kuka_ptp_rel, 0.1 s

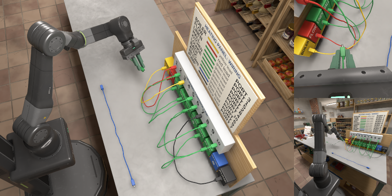R joints -32 41 72 -38 78 112, 623 135 171, 23 -57 -79, -93 -38 0, 13. Torso joints 409. Base. Camera 377 -622 1178, 18 49 -85, 94 -35 0

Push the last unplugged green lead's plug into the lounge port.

PTP_REL {A1 1.89, A2 -3.82, A3 4.75, A4 -1.33, A5 -4.49, A6 -4.01}
GRIP(0.0)
